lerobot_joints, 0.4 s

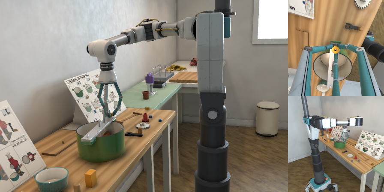R joints 90 41 -100 105 -93 80 87, 460 -110 136, 0 0 -100, -92 40 0, 21, tips 0 -18 199, 13 7 199, -16 9 198. Torso joints 461. Base. Camera -14 1135 542, 24 -94 -24, -97 -23 -4
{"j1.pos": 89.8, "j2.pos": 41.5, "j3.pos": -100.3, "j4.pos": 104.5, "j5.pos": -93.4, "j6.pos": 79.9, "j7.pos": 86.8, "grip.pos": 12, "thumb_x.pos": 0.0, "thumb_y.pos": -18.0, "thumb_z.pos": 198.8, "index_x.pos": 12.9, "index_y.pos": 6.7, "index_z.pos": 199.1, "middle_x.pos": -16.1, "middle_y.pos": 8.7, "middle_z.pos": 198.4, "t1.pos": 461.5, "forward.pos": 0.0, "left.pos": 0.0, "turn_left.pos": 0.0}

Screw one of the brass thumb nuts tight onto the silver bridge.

{"j1.pos": 89.2, "j2.pos": 41.0, "j3.pos": -99.9, "j4.pos": 104.2, "j5.pos": -93.7, "j6.pos": 80.2, "j7.pos": 147.3, "grip.pos": 4, "thumb_x.pos": 0.0, "thumb_y.pos": -2.2, "thumb_z.pos": 193.9, "index_x.pos": -6.7, "index_y.pos": -4.8, "index_z.pos": 191.1, "middle_x.pos": 2.3, "middle_y.pos": -5.6, "middle_z.pos": 190.5, "t1.pos": 461.2, "forward.pos": 0.0, "left.pos": 0.1, "turn_left.pos": 0.0}
